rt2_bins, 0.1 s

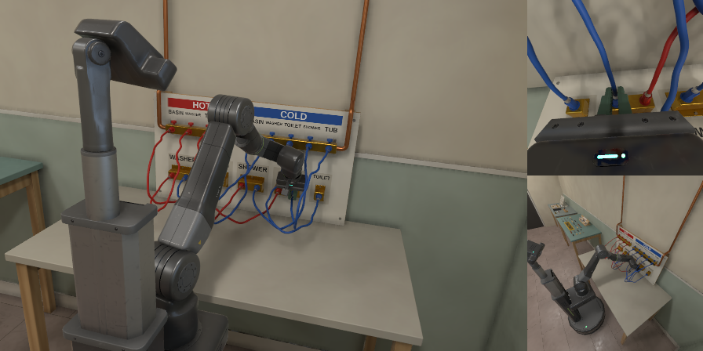R 733 -198 936, 55 0 -84, 0 100 0, 9. Base. Camera -701 -380 1531, 92 19 -34, 23 -97 6

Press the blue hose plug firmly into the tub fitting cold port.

0 129 128 129 128 128 128 233 128 128 128
